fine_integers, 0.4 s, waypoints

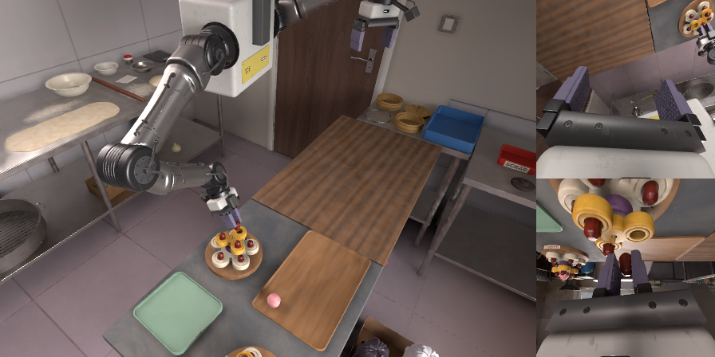R 180 -354 948, 51 -15 -85, 11 99 -11, 19. L 449 -8 1462, 0 -2 -100, -68 -74 2, 94. Base. Camera 563 -977 1740, -30 71 -64, 91 41 3
18016,-35448,94768,987,25935,-1887,1857,44852,-767,146226,29082,-11319,145,9400,0,0,0

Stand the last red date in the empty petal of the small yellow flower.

17789,-33768,93088,2372,26069,-620,1627,44853,-779,146209,29081,-11318,148,9400,-19,7,0
